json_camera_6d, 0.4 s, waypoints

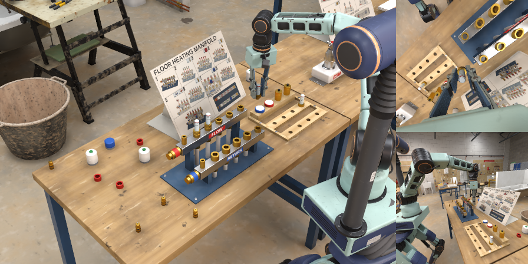R 222 -150 1893, 1 78 62, -94 22 -27, 24. Base. Camera 1253, 0 -78 -62
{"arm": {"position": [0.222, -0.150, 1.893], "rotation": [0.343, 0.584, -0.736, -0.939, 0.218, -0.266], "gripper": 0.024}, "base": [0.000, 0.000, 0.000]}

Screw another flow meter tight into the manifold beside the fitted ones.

{"arm": {"position": [0.137, -0.124, 1.830], "rotation": [0.902, 0.269, -0.337, -0.431, 0.560, -0.708], "gripper": 0.001}, "base": [0.000, 0.000, 0.000]}
